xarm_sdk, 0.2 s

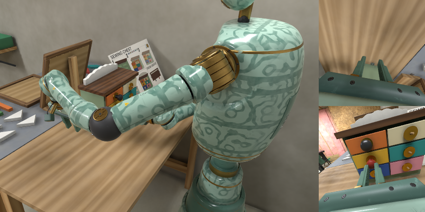R 455 99 125, 99 8 -11, 8 -100 0, 16. L 521 338 144, 2 -26 -97, 100 8 0, 35. Base. Camera -162 887 716, 43 -76 -49, -86 -51 5
right.set_servo_cartesian([454.5, 98.8, 124.8, -178.4, -83.7, 2.7])
right.set_gripper_position(121)
left.set_servo_cartesian([520.7, 337.6, 143.8, -180.0, 15.0, 94.5])
left.set_gripper_position(274)
base.move(0.0, 0.0, 0.0)

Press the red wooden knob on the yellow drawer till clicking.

right.set_servo_cartesian([458.5, 99.7, 125.4, -178.3, -83.7, 2.6])
left.set_servo_cartesian([520.7, 337.8, 143.7, -180.0, 14.9, 94.5])
base.move(0.1, 0.1, 0.0)
